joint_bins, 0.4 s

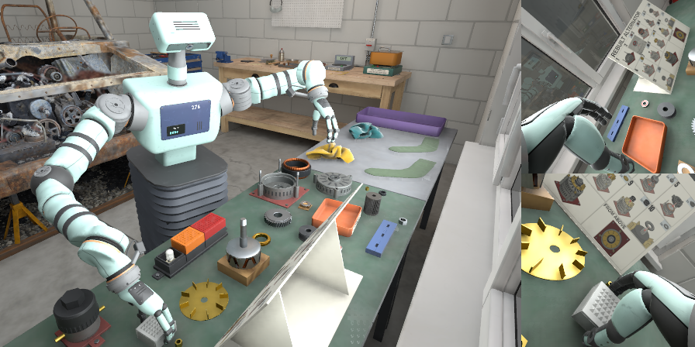R joints 59 57 -43 66 92 -56 5, 669 -342 21, 0 0 -100, 92 38 0, 64, tips 13 2 105, 18 78 105, 4 79 105. L joints 85 93 -51 120 106 -86 73, 517 282 278, 0 0 -100, -100 9 0, 63, tips 13 -1 105, 20 -77 106, 6 -77 106. Torso joints 163. Base. Camera 1171 -447 606, -72 54 -43, 59 80 1

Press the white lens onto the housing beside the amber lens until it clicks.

127 129 128 129 128 128 129 190 128 131 128 128 123 128 128 124 128 128 128 128 128 128 128 128 199 128 128 128 128 128 128 128 128 128 128 128 128 128
